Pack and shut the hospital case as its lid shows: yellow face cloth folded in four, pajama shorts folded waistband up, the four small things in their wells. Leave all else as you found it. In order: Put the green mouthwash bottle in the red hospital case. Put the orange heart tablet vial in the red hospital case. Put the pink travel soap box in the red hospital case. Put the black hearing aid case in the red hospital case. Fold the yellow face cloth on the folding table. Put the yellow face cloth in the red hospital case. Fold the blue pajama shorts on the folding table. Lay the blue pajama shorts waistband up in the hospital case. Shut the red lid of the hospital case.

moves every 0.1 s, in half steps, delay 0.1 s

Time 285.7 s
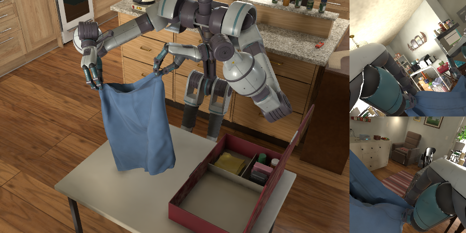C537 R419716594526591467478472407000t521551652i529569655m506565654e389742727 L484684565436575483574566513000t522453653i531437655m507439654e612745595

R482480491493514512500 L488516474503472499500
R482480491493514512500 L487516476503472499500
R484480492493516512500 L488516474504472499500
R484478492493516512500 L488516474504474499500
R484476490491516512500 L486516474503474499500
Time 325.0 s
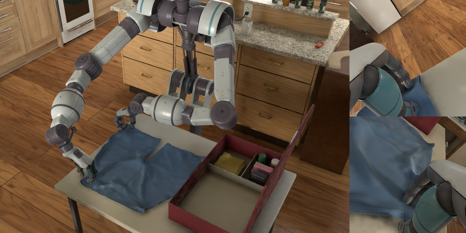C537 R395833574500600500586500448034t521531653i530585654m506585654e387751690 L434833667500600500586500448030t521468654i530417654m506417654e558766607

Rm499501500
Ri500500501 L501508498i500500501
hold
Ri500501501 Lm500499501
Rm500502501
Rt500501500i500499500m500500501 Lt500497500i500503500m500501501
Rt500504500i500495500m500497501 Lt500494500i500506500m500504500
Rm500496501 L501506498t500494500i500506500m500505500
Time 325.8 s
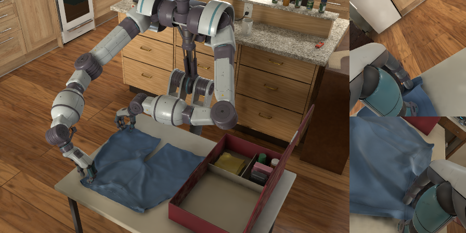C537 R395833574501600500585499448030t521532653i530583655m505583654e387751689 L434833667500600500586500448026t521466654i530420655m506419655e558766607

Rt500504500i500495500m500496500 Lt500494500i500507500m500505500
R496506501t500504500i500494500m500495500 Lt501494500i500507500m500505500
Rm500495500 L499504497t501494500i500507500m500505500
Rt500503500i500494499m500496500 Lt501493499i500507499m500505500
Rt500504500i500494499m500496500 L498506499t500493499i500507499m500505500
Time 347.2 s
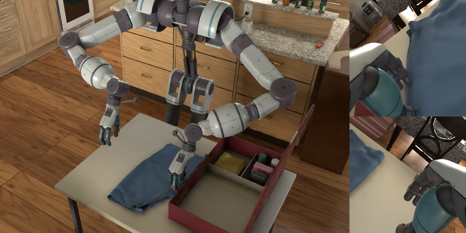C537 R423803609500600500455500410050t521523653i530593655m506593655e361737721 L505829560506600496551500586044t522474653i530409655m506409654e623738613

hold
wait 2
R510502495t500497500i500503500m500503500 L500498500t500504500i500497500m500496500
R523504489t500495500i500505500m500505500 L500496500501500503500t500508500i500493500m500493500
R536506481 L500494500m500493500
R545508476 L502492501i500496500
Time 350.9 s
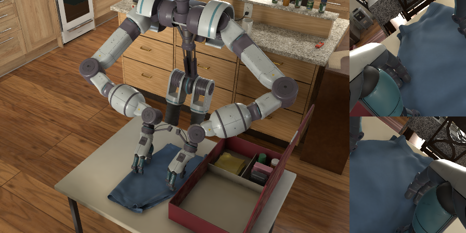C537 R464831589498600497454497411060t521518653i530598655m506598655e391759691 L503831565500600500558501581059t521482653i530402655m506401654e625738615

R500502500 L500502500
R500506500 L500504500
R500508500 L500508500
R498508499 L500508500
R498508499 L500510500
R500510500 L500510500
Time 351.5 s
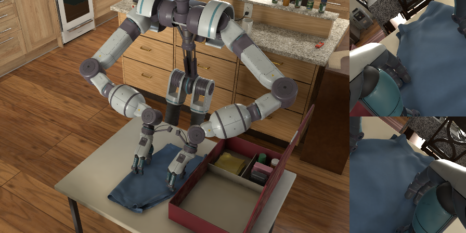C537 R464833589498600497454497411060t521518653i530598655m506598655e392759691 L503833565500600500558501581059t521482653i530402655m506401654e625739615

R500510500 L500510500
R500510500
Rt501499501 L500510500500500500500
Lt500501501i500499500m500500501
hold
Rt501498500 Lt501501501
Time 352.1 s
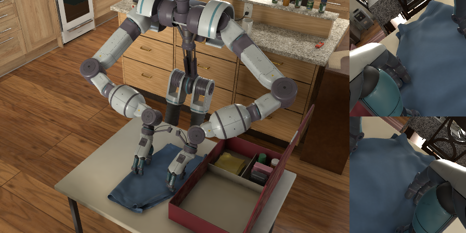C537 R464833589499600498454497411059t521519653i530598655m505599655e392760691 L503833565499600499558501582059t521482653i530402654m506402655e624739615

Rm501500499 L501510498
Rt501497500
hold
Rt501503500i500497500m500497500 Lt501497500i500503500m500504500
R499508497t501504500i500495500m499496501 L503508499t501495500i500505500m500505500
Ri500495500 L503506499m500505500
R499506497t501504500i500495500m500496500 Li500505500m500505500
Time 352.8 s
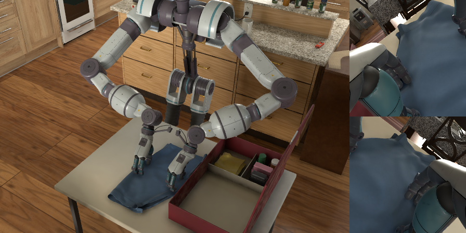C537 R464833589499600498454497411055t521520653i530595655m506595655e392760691 L503833565500600499558501581054t521480654i530406654m506406655e624739615

Ri500495500m500495500 Lt500495500i500505500m500505500
Rt500504500i500495500m500495500 L501508498m500505500
R498508499t500504500i500494500m500495500 Lt500495500i500504500m500505500
Rt500505500i500494500m500495500 Lt500494499i500505500m500505500
Ri500494500m500495500 L501508498t501494499m500505500
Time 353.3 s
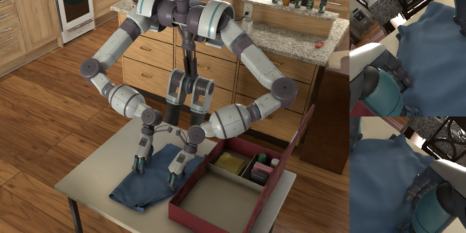C537 R464833589499600497454497411046t521522653i530587655m506589655e392760691 L503833565499600499558501581044t521477654i530412654m506412655e625739615

Rt500505500i500494500m500495500 Lt501494500i500505500m500505500
R498510499t501505500i500494500m500495500 Lt500495500i500505500m500505500
Rt501506500i500493500m500495500 Lt500495500i500505500m500505500
Rt501506500i500493500m500495500 L501510498t500494500i500505500m500505500
Rt500507500i500492500m500494500 Lt500494500i500505500m500506500
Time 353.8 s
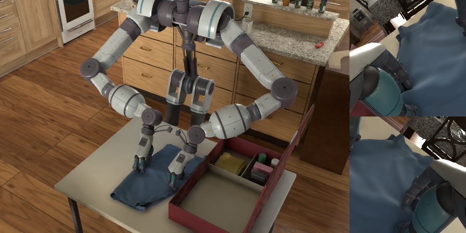C537 R464833589499600497454497411034t521526654i530579655m506581655e392760691 L503833565499600499558501581033t521472654i530419655m506419655e624739615

Rt500507500i500492499m500494500 Lt500493500i500505500m500506500
Rt500507500i500491499m500494500 L503510499t501493500i500505500m500506500
R498510499t501507499i500492499m500494499 Lt501492500i500505500m500506500
Rt501508500i500493500m500494500 Lt501497500i500506500m500506500
Ri500493500m500495500 Lt501499499i500506500m500506499
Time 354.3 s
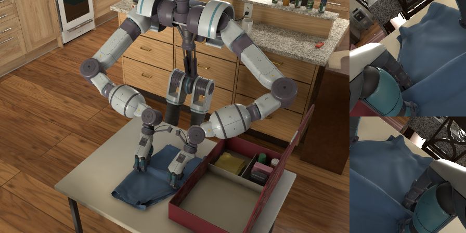C537 R464833589499600497454497411018t521533654i530569656m506572655e392760691 L503833566499600499558501581020t521467654i530426655m506427655e624739615

Rt500502500i500492499m500495500 L501508496i500506500m500507499
Ri500492498m500494499 Li500507499m500506499
R498508499m500494499 L503510499i500508500m500505500
R498508499m500494499 Li500507499m500505500
Rm500494500 Lt500497500i500507499m500505500
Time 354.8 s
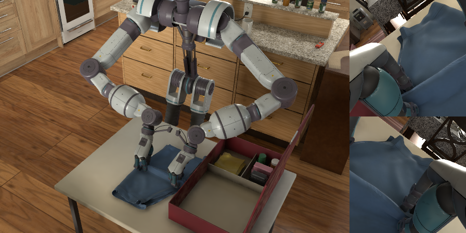C537 R464833589498600497454497411012t521532654i530563655m506566655e392760691 L503833565499600499558501581014t521469653i530434656m505435655e625739615

R500510500t501510498i500495498m500498499 L503508499t501485497i500509496m501504498
Rt502522495i499488495m501495497 Lt502474494i499515494m501507496
Rt503532491i498481492m501492495 L501510498t503466489i499519491m501509494
R498508499t503533489i498479491m501490495
Lt503469490i500519492m501509496
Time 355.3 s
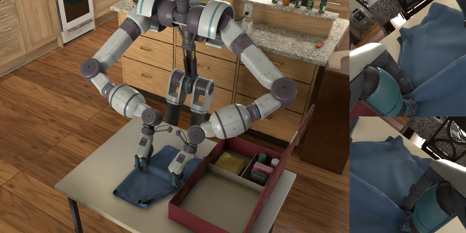C537 R464833589498600497454497411004t522537654i532560654m506563654e392760691 L503833566499600499558501581004t521463653i528439654m506438653e624740615

R498510499t502532488i496481491m501490495 L503508497
Lt503468489i501520491m501510495
R498510499t503532489 L503510497t503467489m501511495
hold
hold
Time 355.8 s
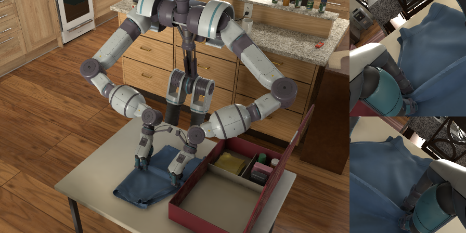C537 R464833589498600497454497411004t522538653i529561655m507563654e392760691 L503833565499600499558501581004t521464654i528440654m508439654e624740615

Rt503532489
R498512499
hold
R496510499
hold
hold
hold
hold
hold
R498510499
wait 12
R496504499 L503504499
R496496499 L503496499
R496484499 L503484497500498500500
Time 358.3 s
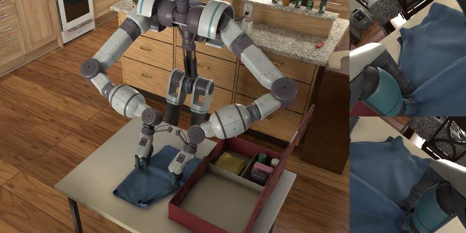C537 R464832589498600497454497411004t522538653i529562655m507563654e392760691 L503833565499600499558501581004t522464654i528440654m508439655e625739615

R498472499502500501500m500490495 L503472497
R498466499503500499500 L501466498
R499468502 L502466501
R499470502e491482495 L502468501
R499470502 L502470501
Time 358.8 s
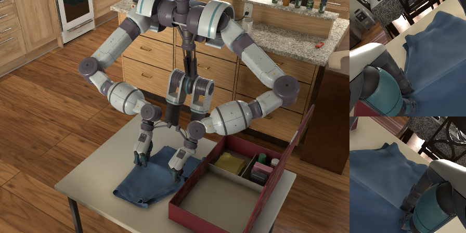C537 R464824589499600498454498411003t522538653i529562655m506563654e390757690 L503824565499600499557501582004t521463654i528440654m508439654e627736615

R498468499m500490495 L502468501501498498500
R498468499503500499500 L503468499
R498468499 L501466498
R499470502m501490495 L500468500
R499470502e494482494 L502470501
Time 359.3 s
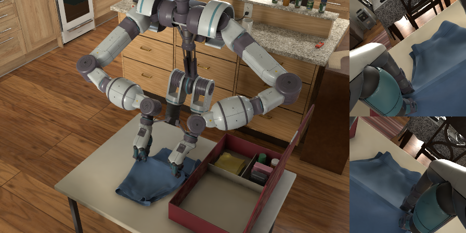C537 R463816589499600499454499411003t522538653i529562655m505562654e389753689 L503816565500600499556501583004t521463654i528440654m508439655e628733615

R497468501503500499500e493478491 L503470499
R498472499t503532488 L503474499503498499500
R499482502 L503482499
R499492502 L502490501
hold
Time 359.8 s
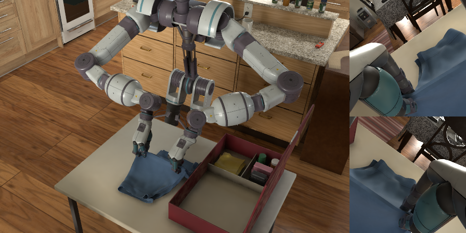C537 R463809589500600500454500411003t522538653i529562655m505562654e387750688 L503810565500600500556500583004t521463654i529440654m508439655e629730614

hold
L501502498
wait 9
R499490502 L501490498
R500476500 L501476498497500501500
R500458500499498502500 L500458500497498501500e507478498
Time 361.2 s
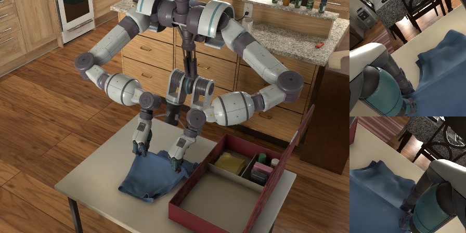C537 R463807589500600500454500411003t522538653i529562655m505562654e387749688 L503807565500600500556500583004t521463654i529440654m508439655e629730614

R500448500497498501500 L499448502497496501500
R499442502497498501500 L498440499497496501500
R501442503497496501500e490468492 L498440499497496501500
R502442501 L498440499498496499500
R501440498497498501500 L498440499498496499500
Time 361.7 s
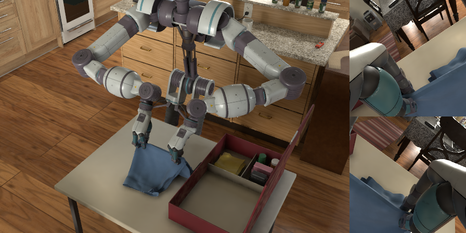C537 R463793589499600497457497410003t522538653i529562655m505562654e385742686 L503793565499600497553503585004t521463654i529440654m508439655e630725614

R501444498499498502500 L497442501497496501500
R499440497497496501500e493466491 L498440499496494501500
R499438497497496501500 L496438499496494501500
R498438495497496501500 L495438496496494501500
R496442494497496501500 L494442494496494499500
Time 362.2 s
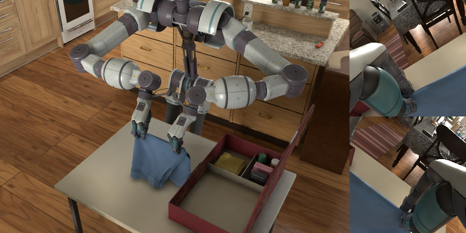C537 R463778588498600495459494409003t522538653i529562655m505562654e383735684 L502777564498600493548507587004t521463654i529440654m508439655e631721613

R496442492495496502500 L492444493494494498500
R493442489495494502500e491466497 L491442490494492500500e486486486
R493442489495494502500e489464496 L493442491494492500500
R491442488494496500500e490466498 L493440489494492498500
R493444491494496500500 L491442488492492497500
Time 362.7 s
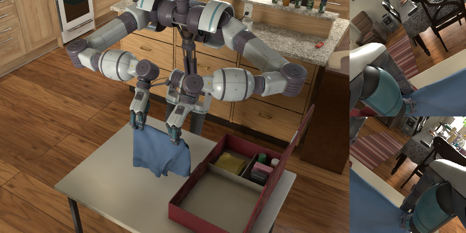C537 R462763585497599490463490408003t522538653i529562655m505562654e381727683 L500763562500599489543511590004t521463654i529440654m508439655e627718610

R491440488493496502500 L491440488492492499500
R491442488495494502500 L491444488494492500500
R493444489496494501500 L493444489494492498500m499511494
R493442489496496501500e492468499 L493444489492492497500
R495454492496496501500 L493454491494494498500t504467488
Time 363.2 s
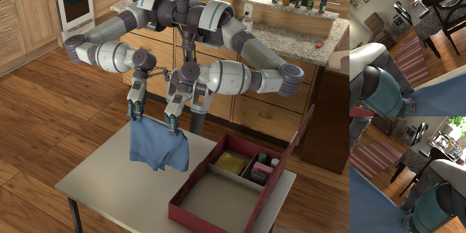C537 R460748582496599485467485407003t522538653i529562655m505562654e379720683 L498748559501598482536516592004t521463654i529440654m507439655e622717606

R496466494 L494466494496496499500t504466488
R497482497497498501500 L497482497
L501492498498498499500
hold
hold
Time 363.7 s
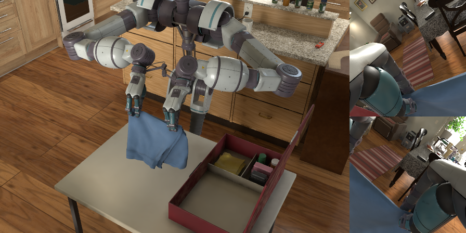C537 R459744581496598483469483407003t522539653i529562655m505562654e378717683 L498744558502598481534517592004t520463654i529440654m506439655e620716605

hold
hold
hold
hold
hold
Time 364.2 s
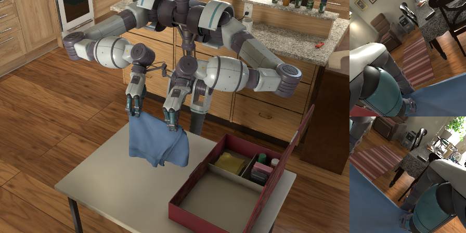C537 R459744581496598483469483407003t522539653i529562655m505562654e378717683 L498744558502598481534518592004t520463654i529440654m506439655e620716605

hold
hold
hold
hold
hold
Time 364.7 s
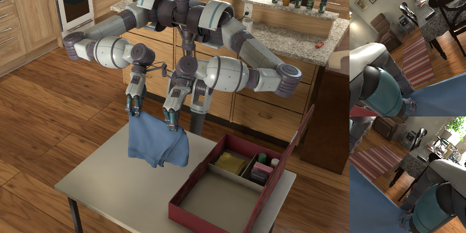C537 R459744581496598483469483407003t522539653i529562655m505562654e378717683 L498744558502598481534518592004t520463654i529440654m506439655e620716605

hold
hold
hold
hold
hold
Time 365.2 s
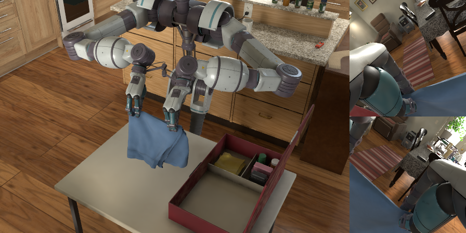C537 R459744581496598483469483407003t522539653i529562655m505562654e378717683 L498744558502598481534518592004t521463654i529440654m506439655e620716605

hold
hold
hold
hold
hold
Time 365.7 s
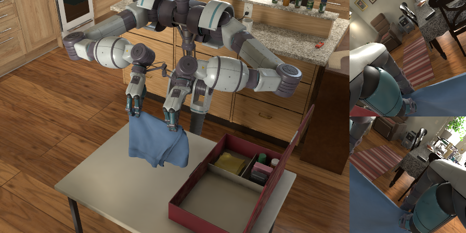C537 R459744581496598483469483407003t522539653i529562655m505562654e378717683 L498744558502598481534518592004t520463654i529440654m506439655e620716605

hold
hold
hold
hold
hold
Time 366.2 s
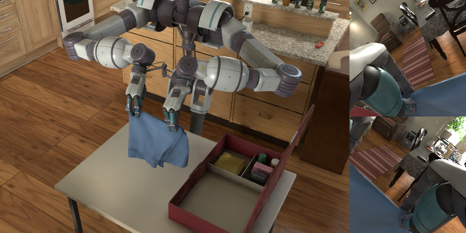C537 R459744581496598483469483407003t522539653i529562655m505562654e378717683 L498744558502598481534518592004t520463654i529440654m506439655e620716605

hold
hold
hold
hold
hold
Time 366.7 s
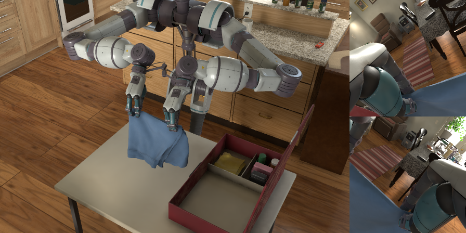C537 R459744581496598483469483407003t522539653i529562655m505562654e378717683 L498744558502598481534518592004t521463654i529440654m506439655e620716605

hold
hold
hold
hold
R507498492 L507498492
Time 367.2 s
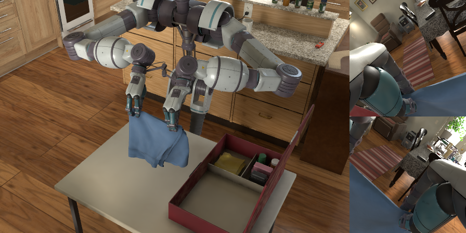C537 R459744581496598483469483407003t522539653i529562655m505562654e378717683 L498744558502598481534518592004t521463654i529440654m506439655e620716605

R516498480 L515496482
R527496467498498499500 L527496467498498499500
R534496459 L534498459498496499500
R537496456497498501500e534492463 L537498456498496499500e523486513
R535496455497498501500e534490463 L535496455497496501500
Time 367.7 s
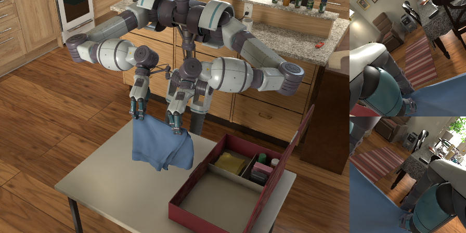C537 R466743573496598482470482406003t522539653i529562655m505562654e385717676 L504743550503598480533518593004t520463654i529440654m506439655e624714607

R535494455496498501500e534492465 L535494455496496501500
R535496455496498499500e536496466 L535494455496496499500
R535494455496498499500 L535494455
R535494455 L535494455498496499500
R537496456497498501500 L536498458498496499500
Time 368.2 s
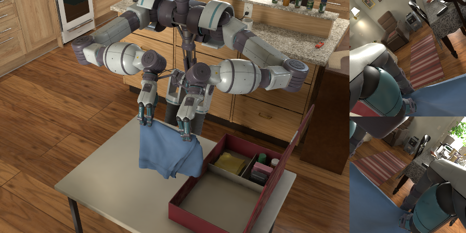C537 R475742561497598480471480406003t522539653i529562655m505562654e395716667 L513742538504597478530520593004t520463654i529440654m506439655e629712610

R537496456496498501500 L537496456496496499500
R537496456e537494473 L537496456
R536496458496498499500e539492474 L535496455496498501500
R538496459496496499500e539492474 L536496458496496501500
R538498459 L538498459
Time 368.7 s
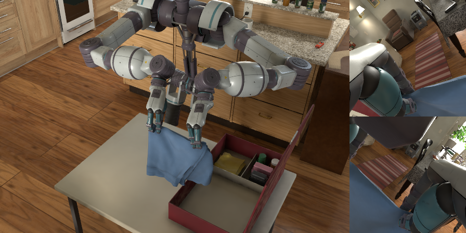C537 R484741550498598478473478406003t522539653i529562655m505562654e405714660 L522741526505597476527522594004t520463654i529440654m506438655e632711612

R540502459497498501500 L542502460498496499500
R542500460497498501500 L544502461
R545502463497498501500e545492476 L545504463498498499500
R545504463497498501500e542476477 L543504464498498499500
R545502463496498501500e540460476 L543502464496498499500
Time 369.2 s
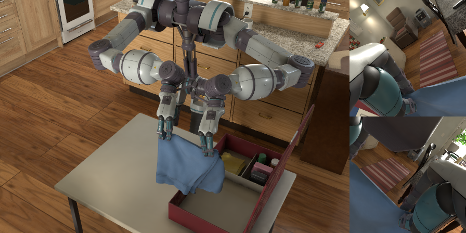C537 R496742539497597477475477406003t522539653i529562655m505562654e417712653 L533742516506597475525523594004t520463653i529440654m506438655e635710615

R543502464e540452478 L545502463
R543506464498498499500t503532489e542454479 L545506463498498499500
R545504463498496499500e547470481 L545504463498498499500
R545504463e551490482 L543504462497498501500
R543504464498498499500m502490495e553500483 L545504463496498499500
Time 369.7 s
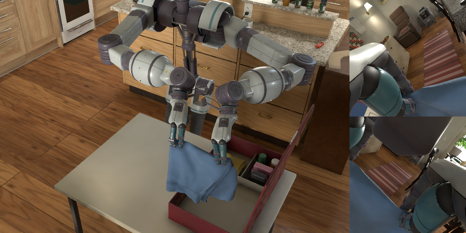C537 R507743530498597476477476406003t522539653i529562655m505562654e430703647 L545743507507596473524524594004t520463653i529440654m506438655e638709618

R544506465497498501500e555502484 L545506463498498499500
R543502464497498501500e557502484 L543504464498498499500
R536502470m500489494e546502489 L536502470
R526502480498498499500e532502493 L526502480498498499500
R512500490e514500497 L512500490
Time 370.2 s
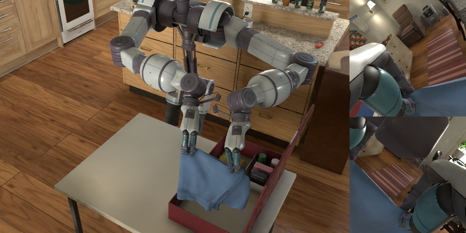C537 R517745521498597475478475406003t522539654i529562655m505562655e443704644 L555745498508596473523525594004t520463653i529440654m506438655e640709619

Re504500499
Rt503532488 L497498501498500499500
hold
hold
hold
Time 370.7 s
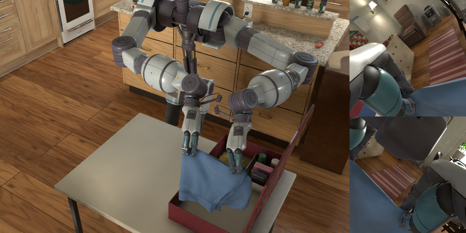C537 R517745521498597474478475406003t522539654i529562655m504562654e443704644 L555745498508596472522526594004t520463653i529440654m506438655e640709619

hold
hold
hold
hold
hold
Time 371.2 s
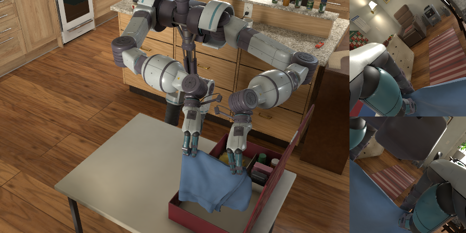C537 R517745521498597474478475406003t522539653i529562655m504562654e443704644 L555745498508596472522526594004t520463653i529440654m506438655e640709619

hold
hold
hold
hold
hold
